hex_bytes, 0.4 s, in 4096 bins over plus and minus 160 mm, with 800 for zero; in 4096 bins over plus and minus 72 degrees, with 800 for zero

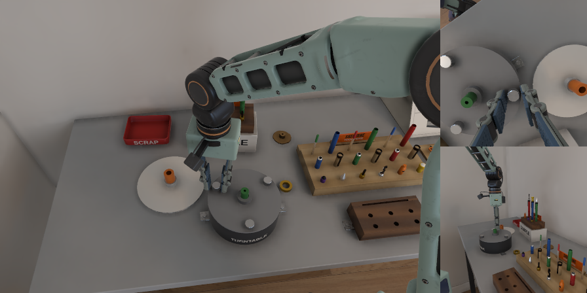R -21 605 415, -1 100 0, -98 -1 18, 27. Base. Camera 695, -1 76 65, 100 2 0

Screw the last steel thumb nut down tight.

8038057FD7FD7FC5DEFE7800800800
